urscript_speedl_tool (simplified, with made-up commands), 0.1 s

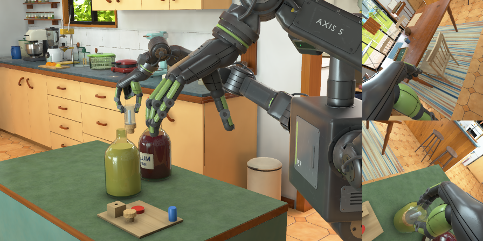R -176 320 1592, -1 100 -3, -95 0 31, 29, tips 13 23 124, 24 67 125, 7 68 125, -10 43 56, -22 41 51. L 14 180 757, 0 100 0, 100 0 10, 96, tips 15 12 123, 21 -106 124, 4 -106 125, -13 -107 122, -28 -104 102. Base. Camera 643, 0 22 98, 100 2 0

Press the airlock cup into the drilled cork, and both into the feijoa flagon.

right: speedl(in_tool([-0.130, 0.118, -0.134, -0.01, -0.01, 0.36]), a=5)
right: rq_move(217)
right: set_thumb([0.000, 0.000, 0.000])
right: set_index([0.000, 0.000, 0.000])
right: set_middle([0.000, 0.000, 0.000])
right: set_ring([0.000, 0.000, 0.000])
right: set_little([0.000, 0.000, 0.000])
left: speedl(in_tool([0.000, 0.000, 0.000, 0.00, 0.00, 0.00]), a=5)
left: rq_move(0)
left: set_thumb([0.000, 0.000, 0.000])
left: set_index([0.000, 0.000, 0.000])
left: set_middle([0.000, 0.000, 0.000])
left: set_ring([0.000, 0.000, 0.000])
left: set_little([0.000, 0.000, 0.000])
set_base([0.000, 0.000, 0.00])
